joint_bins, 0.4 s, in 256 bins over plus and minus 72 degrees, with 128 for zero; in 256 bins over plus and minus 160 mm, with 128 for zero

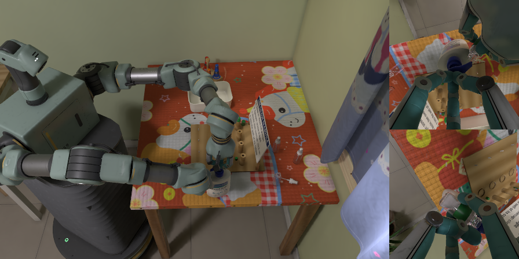R joints 115 -10 -148 60 -159 -66 -29, 554 109 135, -15 43 -89, 40 85 34, 29, tips 0 29 103, 18 5 151, -19 5 151. L joints 98 25 -85 70 -130 125 -131, 597 173 192, 0 0 -100, -68 -73 0, 0, tips 0 3 145, 5 -5 146, -5 -5 145. Torso joints 253. Base. Camera 828 -375 1102, -32 55 -77, 88 48 -3

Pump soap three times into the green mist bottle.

128 128 128 128 128 128 128 25 128 128 128 128 128 128 128 128 128 126 128 128 130 128 126 130 112 128 128 128 128 128 128 128 128 128 128 128 128 128
